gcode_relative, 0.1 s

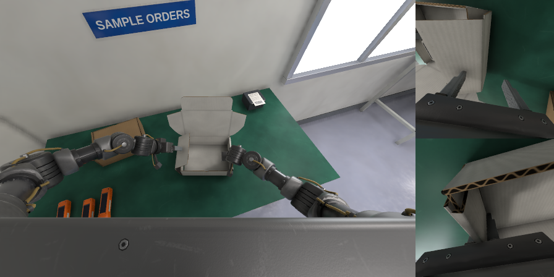R 515 -124 29, 41 -1 -91, 1 100 0, 9. L 523 182 107, 39 -41 -83, 17 91 -37, 80. Base. Head 0 57. Camera 118 0 840, 54 0 -84, 0 -100 0

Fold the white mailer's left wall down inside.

T1 G91 G1 X0.0 Y0.0 Z0.0 A0.0 B0.0 C0.0 S8.7
T2 G91 G1 X-0.6 Y-13.8 Z-3.6 A0.3 B0.0 C0.2 S74.1
